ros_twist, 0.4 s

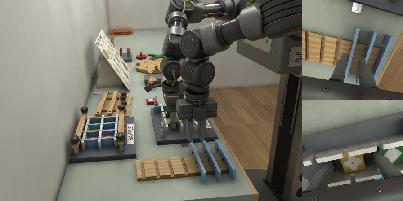R 506 95 795, 0 0 -100, -9 -100 0, 83. L 485 330 851, 0 0 -100, -100 7 0, 24. Base. Camera 735 1076 1304, -14 -91 -39, -98 17 -4

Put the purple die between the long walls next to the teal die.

right_twist: {linear: {x: 0.000, y: 0.000, z: 0.000}, angular: {x: 0.00, y: 0.00, z: 0.00}}
right_gripper: {position: 0.076}
left_twist: {linear: {x: 0.000, y: 0.000, z: 0.000}, angular: {x: 0.00, y: 0.00, z: 0.00}}
left_gripper: {position: 0.024}
cmd_vel: {linear: {x: 0.000, y: 0.000}, angular: {z: 0.000}}
